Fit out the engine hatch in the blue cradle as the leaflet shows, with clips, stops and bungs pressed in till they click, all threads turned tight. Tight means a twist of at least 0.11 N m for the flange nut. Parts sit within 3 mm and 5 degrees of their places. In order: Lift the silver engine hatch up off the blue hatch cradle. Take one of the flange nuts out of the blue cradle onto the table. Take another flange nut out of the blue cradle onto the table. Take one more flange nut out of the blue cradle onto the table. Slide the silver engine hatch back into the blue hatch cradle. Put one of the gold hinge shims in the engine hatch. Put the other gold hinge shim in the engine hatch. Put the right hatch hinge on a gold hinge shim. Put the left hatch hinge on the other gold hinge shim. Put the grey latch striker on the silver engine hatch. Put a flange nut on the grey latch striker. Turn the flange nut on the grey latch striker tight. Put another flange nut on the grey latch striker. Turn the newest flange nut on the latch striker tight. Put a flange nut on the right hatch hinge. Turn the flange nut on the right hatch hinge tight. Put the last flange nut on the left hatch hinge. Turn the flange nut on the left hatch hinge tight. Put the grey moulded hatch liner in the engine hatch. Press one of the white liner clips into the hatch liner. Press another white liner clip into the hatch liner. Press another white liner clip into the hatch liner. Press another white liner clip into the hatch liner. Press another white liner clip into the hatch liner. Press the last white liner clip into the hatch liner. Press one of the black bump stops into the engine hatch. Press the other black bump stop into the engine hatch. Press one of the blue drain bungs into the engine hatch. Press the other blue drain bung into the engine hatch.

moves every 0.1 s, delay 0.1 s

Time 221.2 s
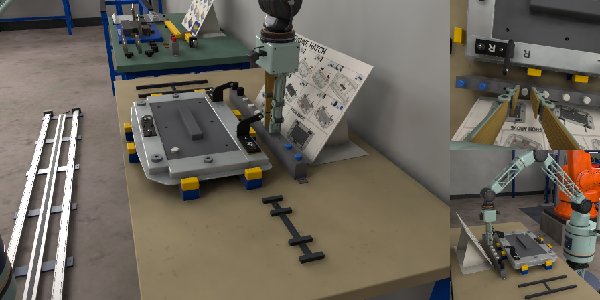C528 R535620515500600500472500596032e447468474

hold
hold
hold
hold
hold
R500492500
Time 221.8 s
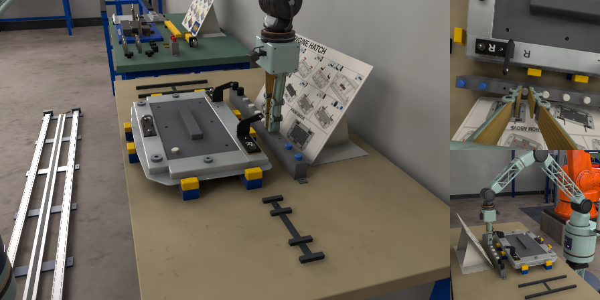C528 R535620515500600500472500596018e447468474

R500482500
R500463501
R499451499
R489444490499499501500
R477450480
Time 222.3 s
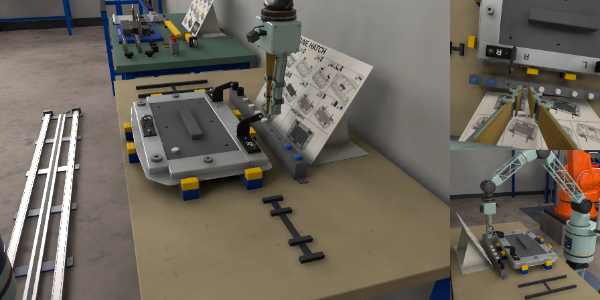C528 R534604515501600501472500596018e442462472

R464460469
R456472462
R452488459
R453501460499501502500
R461519466
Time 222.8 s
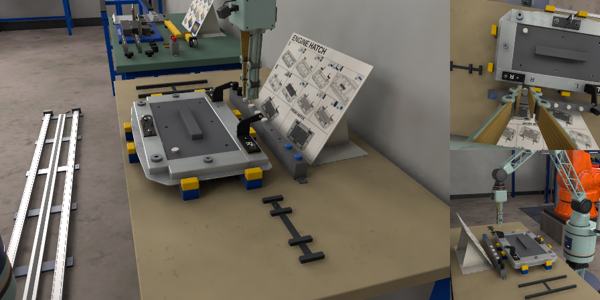C528 R515589497502600501471499596018e422443459

R470532474
R483543485
R491544493
R497535497
R498523499
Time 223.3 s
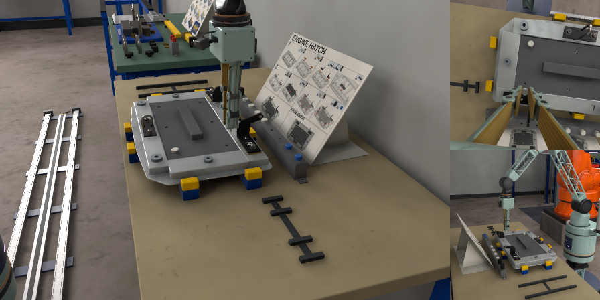C528 R504608488499600500472500596018e424443457

R500509500
R500503500
hold
hold
hold
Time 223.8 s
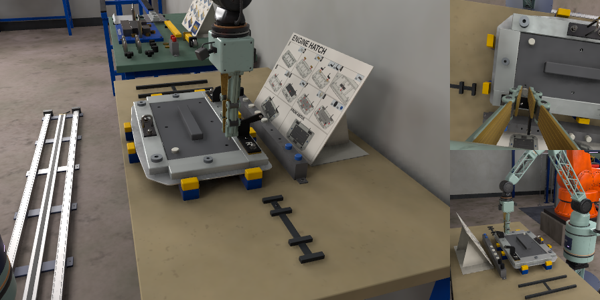C528 R504610488500600500472500596018e425444457

R496501499
R493503498
R494506498
R498508499
R500509500500500501500
R500509500
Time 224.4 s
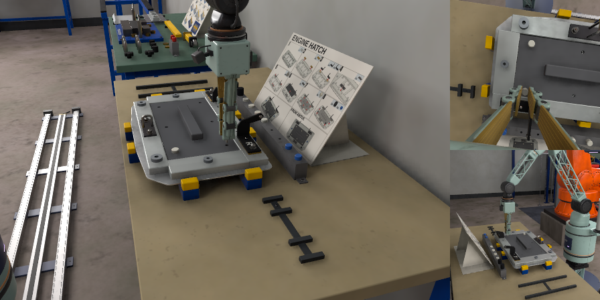C528 R502613487500600500472500596018e425444458

R500508500
R500507500
R500507500
R500508500
R500508500
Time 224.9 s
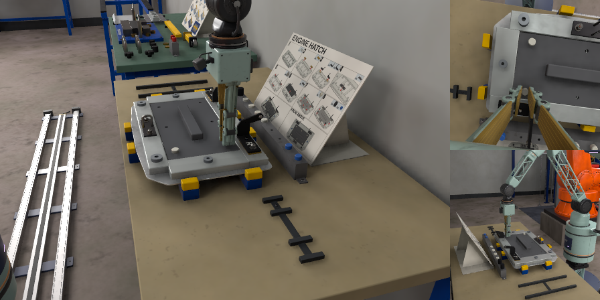C528 R502617487500600500472500596018e427446458

R500508500
R500508500
hold
hold
R500503500
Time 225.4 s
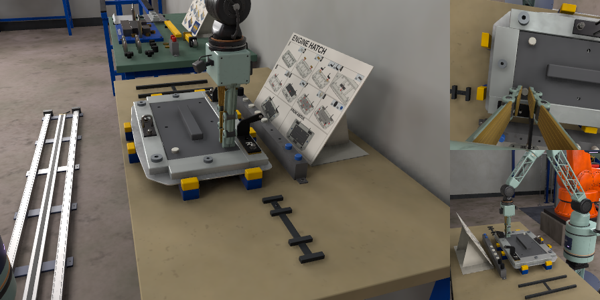C528 R502618487500600500472500596018e428446459

R500498500
hold
R500497500
hold
hold
R500497500500500500511
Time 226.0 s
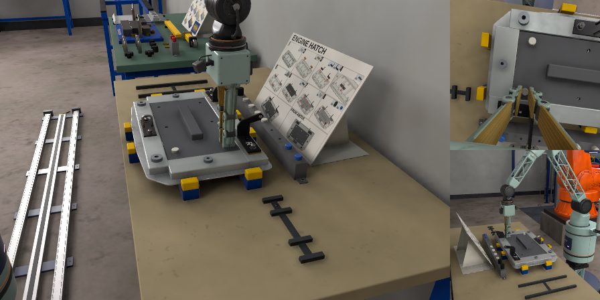C528 R502618487500600500472500596018e428446459

hold
hold
hold
hold
hold
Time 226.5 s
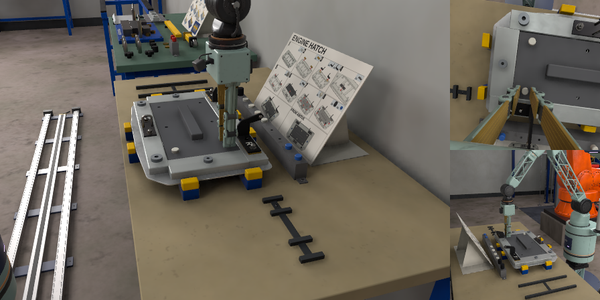C528 R502617487500600500472500596029e427446458

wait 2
R500492500
R500482501500500500503
R503466505
R508457511
R516459523
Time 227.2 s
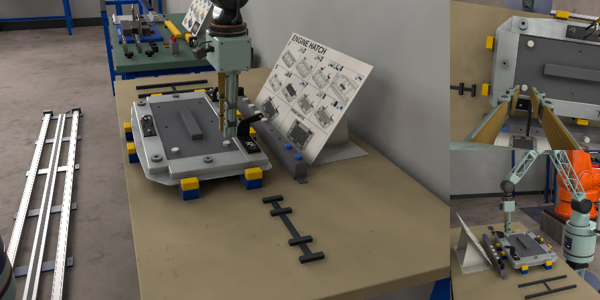C528 R503605489500600500472500596032e421441457

R525468535
R533484547500499501500
R538496553
R540509557
R539519556
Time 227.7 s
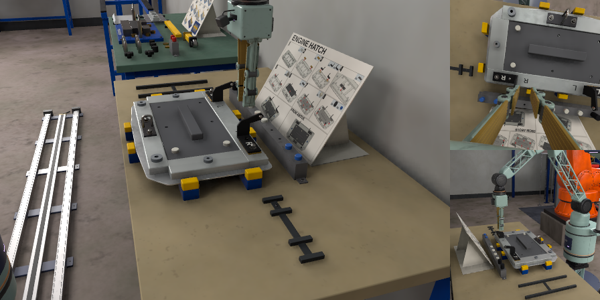C528 R517596509499600499471500596032e426447465

R533530548
R527538539
R518542524
R510540513
R503530505502501497500
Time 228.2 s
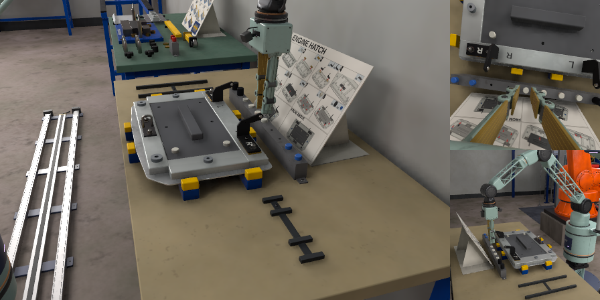C528 R530613529498600498471501596032e442467481

R501520502
R500509500
hold
hold
hold
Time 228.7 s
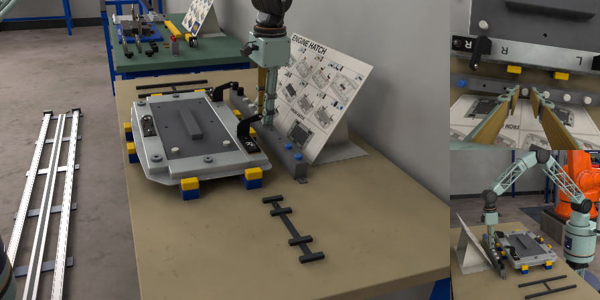C528 R531620529500600500472500596032e445470482

R500500500500500500476
hold
hold
hold
hold
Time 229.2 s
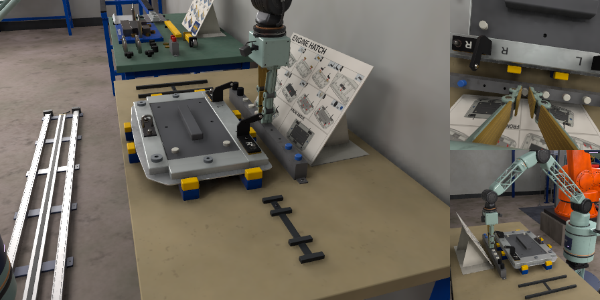C528 R531620529500600500472500596019e445470482

hold
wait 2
R500493500
R500486501
R500476500
R496473499
